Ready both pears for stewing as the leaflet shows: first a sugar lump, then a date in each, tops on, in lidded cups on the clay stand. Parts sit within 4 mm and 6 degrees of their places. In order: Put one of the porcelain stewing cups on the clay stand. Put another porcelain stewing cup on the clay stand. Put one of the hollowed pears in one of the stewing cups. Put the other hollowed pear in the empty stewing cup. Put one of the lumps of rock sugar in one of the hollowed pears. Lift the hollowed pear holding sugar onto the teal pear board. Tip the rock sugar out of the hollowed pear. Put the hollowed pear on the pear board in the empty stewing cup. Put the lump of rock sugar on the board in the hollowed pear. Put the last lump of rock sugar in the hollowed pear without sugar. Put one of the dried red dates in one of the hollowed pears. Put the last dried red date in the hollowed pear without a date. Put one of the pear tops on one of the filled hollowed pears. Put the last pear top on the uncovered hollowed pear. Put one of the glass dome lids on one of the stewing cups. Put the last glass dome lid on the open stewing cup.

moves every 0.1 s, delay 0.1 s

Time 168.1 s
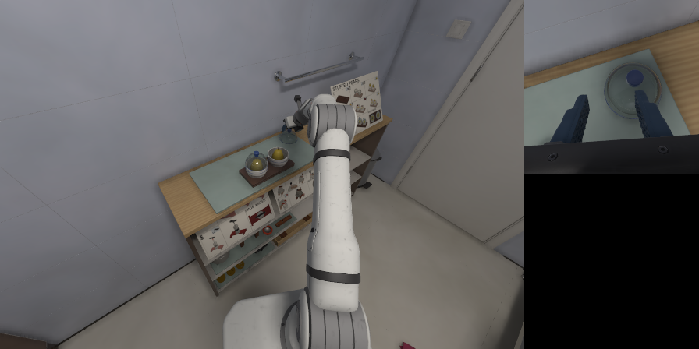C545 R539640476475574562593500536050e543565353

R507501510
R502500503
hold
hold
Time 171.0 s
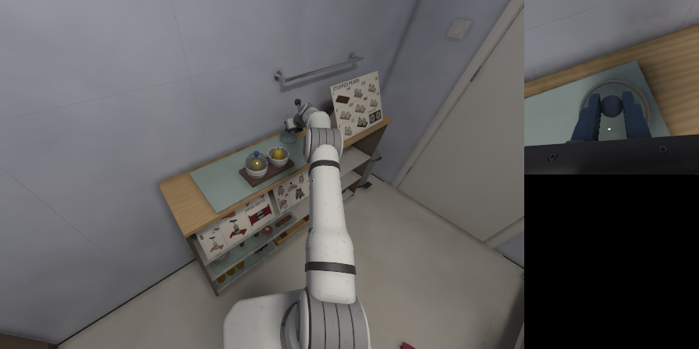C545 R541648488476574563594500535023e544583361

R495461486
R492456475500499500500
R488459464500498500500
R485467456500497500500
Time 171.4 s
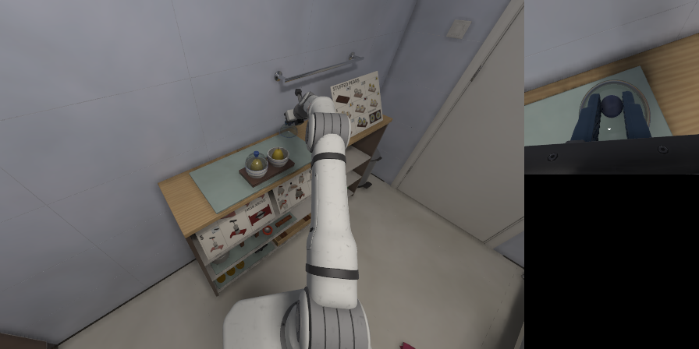C545 R538633481476574563594500535023e542570356

R483474452500497500500
R483478450499497500500
R483481450499497500500
R483483449499497500500
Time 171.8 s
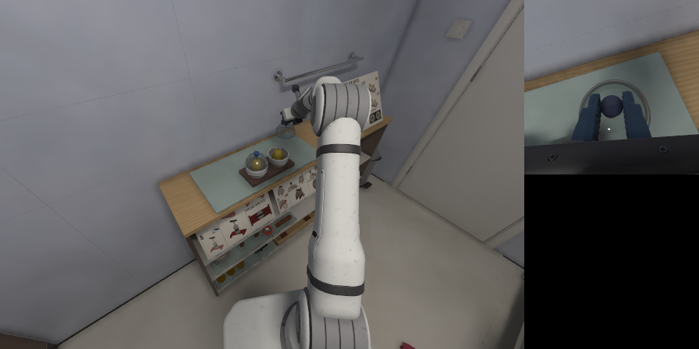C545 R531622460474574562592500539023e539547340

R482488449500497500500
R483494452500497500500
R488505466
R494512481499499500500
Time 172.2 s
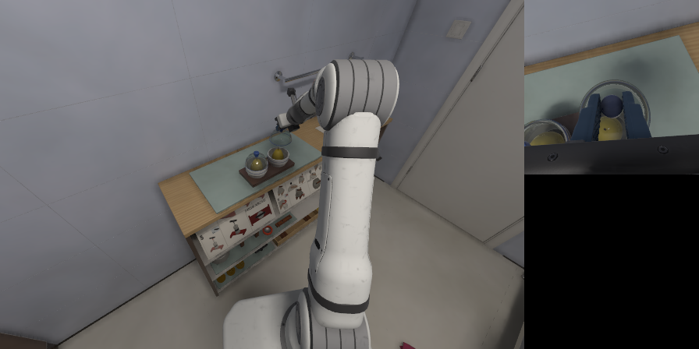C545 R523619438471573562590500543023e536532321

R497511492
hold
hold
hold
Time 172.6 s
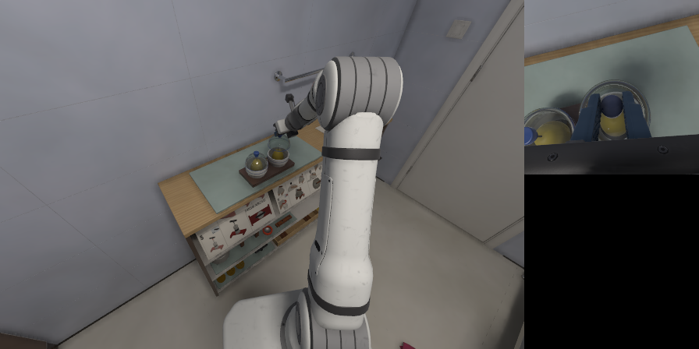C545 R522622436471574561590500543023e535531320

hold
hold
R500508500501500497500
R499516499503500495500
R498518499503500494500
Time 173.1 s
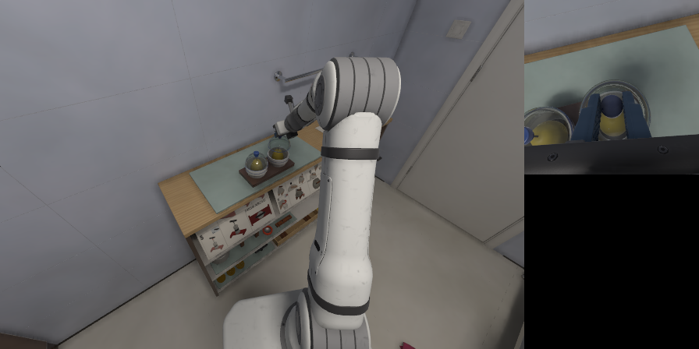C545 R522625436474574562590496543023e535532321

R499516499503500495500
R500513499502500497500
R500511499
R498505499
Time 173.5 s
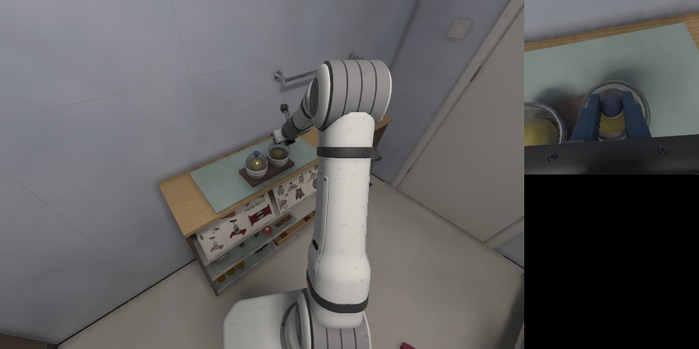C545 R522631435477573564590490543023e534533323

R496501499
R497500499
R499500499
R501501500499500502500
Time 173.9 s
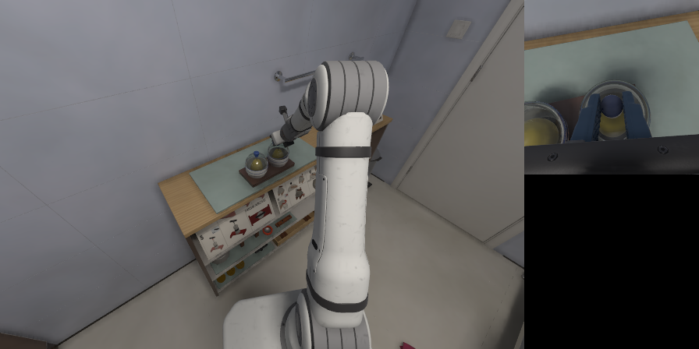C545 R520632435477573564590490543023e533534324

R502502500498500504500
R503503501497500505500
R502503501498500504500
R502503501498500503500
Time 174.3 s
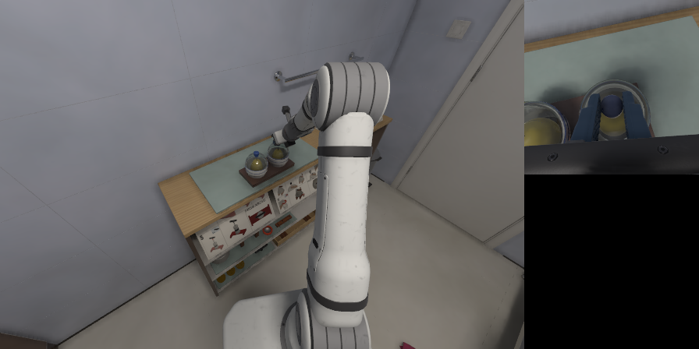C545 R521633436473574562590497543023e535535325

R502504501499500503513
hold
hold
hold
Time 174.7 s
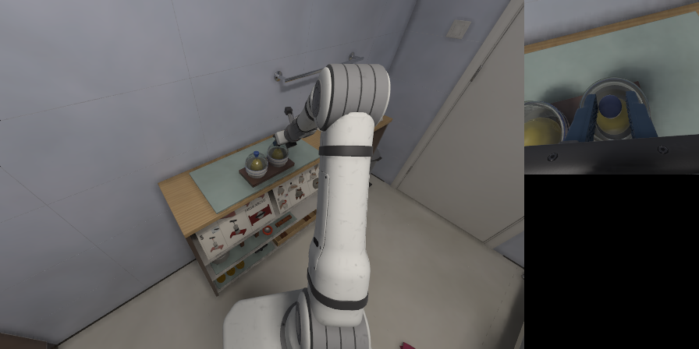C545 R522634436470573561590500543036e536535326

hold
hold
hold
R500498499499500500500
R500497499499500499483
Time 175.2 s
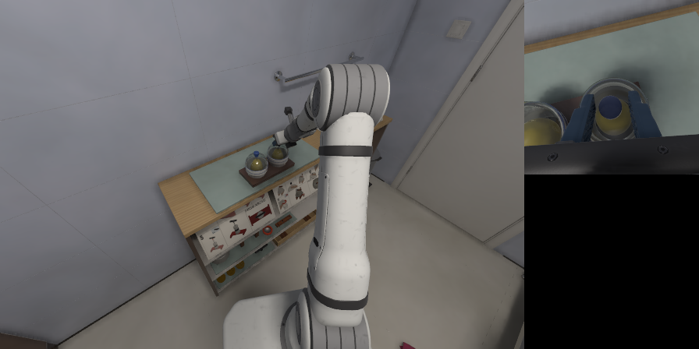C545 R522634436471574561590500543036e536535326

R500497499
hold
hold
hold
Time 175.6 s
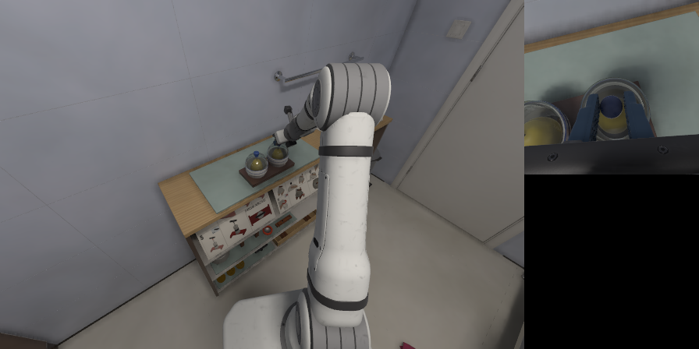C545 R522633435471574560590500543024e535535325

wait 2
R500500499500500500495
hold
R501500499
R501500499499499500500
R501500500498500500500
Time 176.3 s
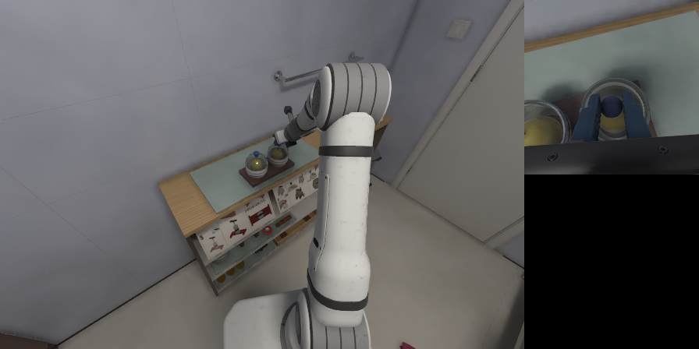C545 R522633435471574560590500543023e535535325

R500501501497500499500
R500501501497500499500
R500501501498500499500
R500501501498500499500
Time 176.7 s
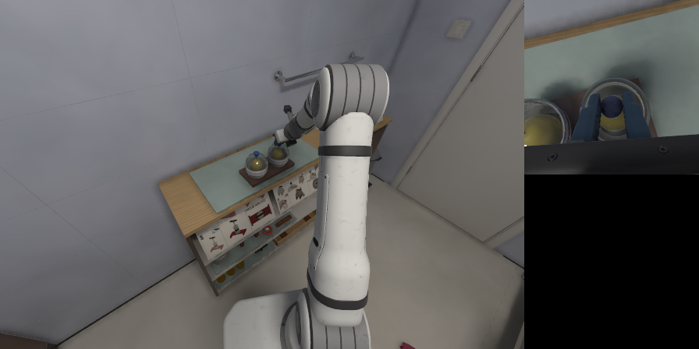C545 R522634436472577557590501544023e535535326

R500501501497500499513
R500501501
hold
hold
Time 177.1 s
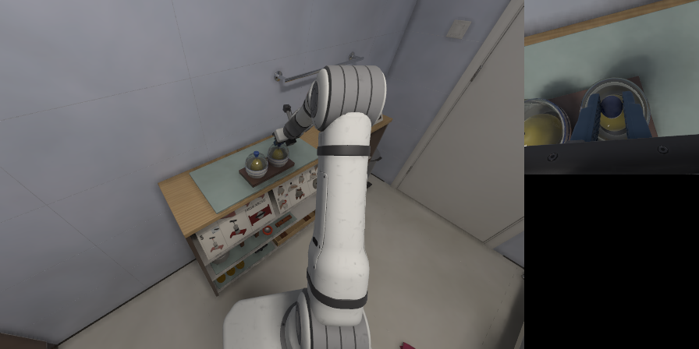C545 R522634436472579555590501544033e535536327

hold
hold
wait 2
R500490499
R500479498500500500540
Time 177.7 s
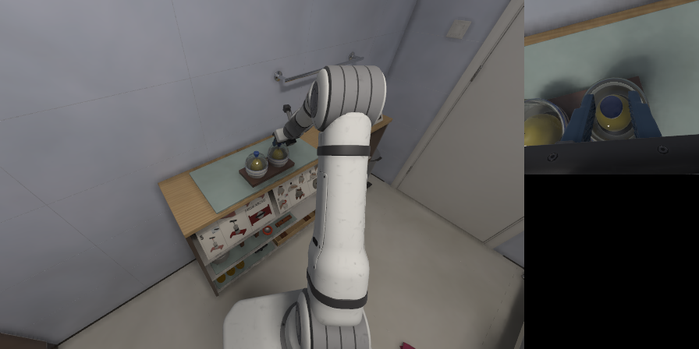C545 R522634436472579555590501544036e535536327

R499470489501499500540
R499467478501498500540
R499470467501497501539
R498477460501496501500
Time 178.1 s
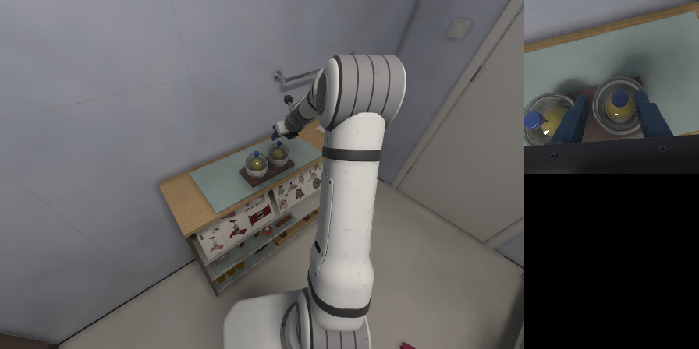C545 R522621429471578555589501545055e535530319

R498482457502496500500
R498485458502497500500
R498489467501497500500
R499493479
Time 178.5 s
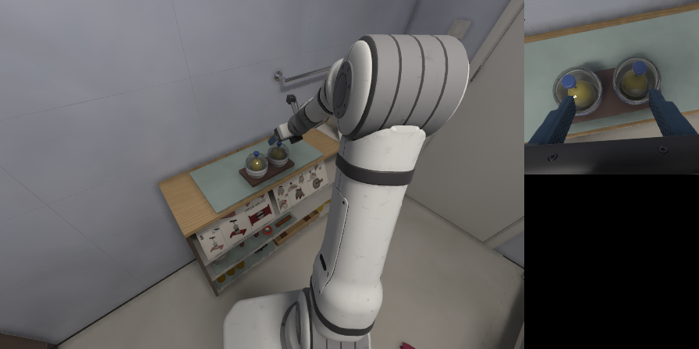C545 R521614412468576556587500550080e535522301

R500498490
hold
R500500500
hold
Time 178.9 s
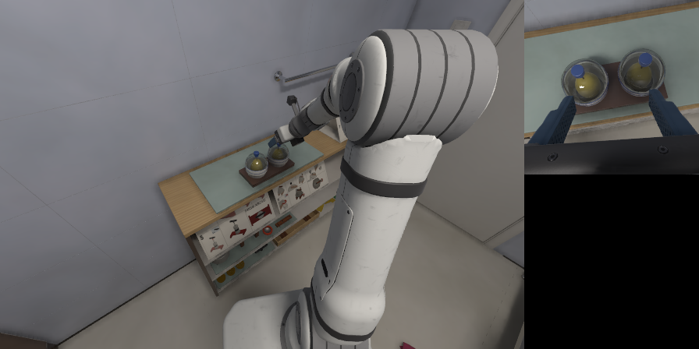C545 R520612408467577556586500551080e535520296

hold
hold
hold
hold
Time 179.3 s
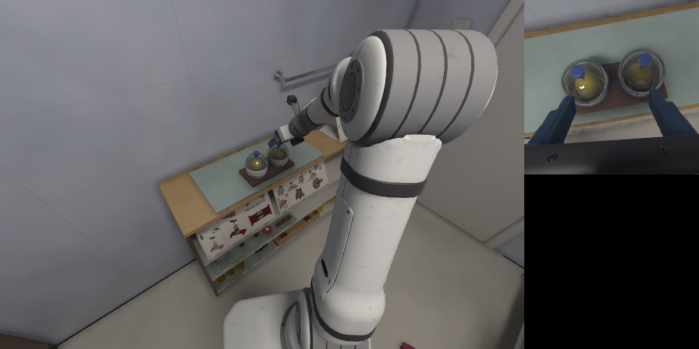C545 R520612408467577555586500551080e535520296

hold
hold
hold
